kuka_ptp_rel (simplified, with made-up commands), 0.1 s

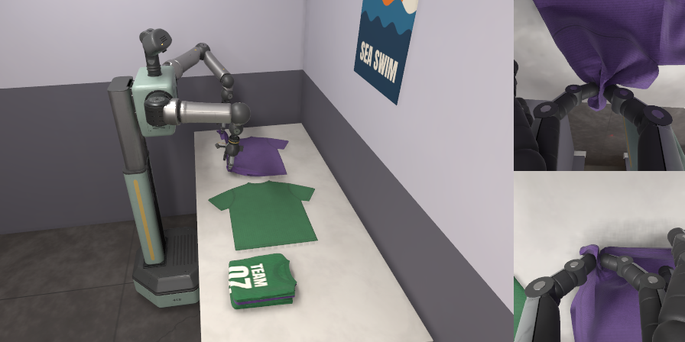R joints 88 10 -115 102 -65 4 91, 379 -6 850, -20 1 -98, 0 100 1, 2, tips 0 -12 143, 23 78 145, 0 8 144, -23 77 145. L joints 109 55 -128 125 -70 7 -114, 363 288 929, -19 0 -98, 0 -100 0, 2, tips 0 12 144, 23 -88 140, 0 -8 145, -23 -91 139. Torso joints 784. Base. Camera 278 -1762 1939, 12 83 -54, 99 -15 -1

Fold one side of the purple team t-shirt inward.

R: PTP_REL {A1 -0.24, A2 -0.26, A3 -0.21, A4 0.04, A5 0.01, A6 -0.43, A7 0.26}
R: GRIP(0.5)
L: PTP_REL {A1 -0.46, A2 0.44, A3 -0.37, A4 0.70, A5 0.51, A6 -1.28, A7 0.18}
L: GRIP(0.0)
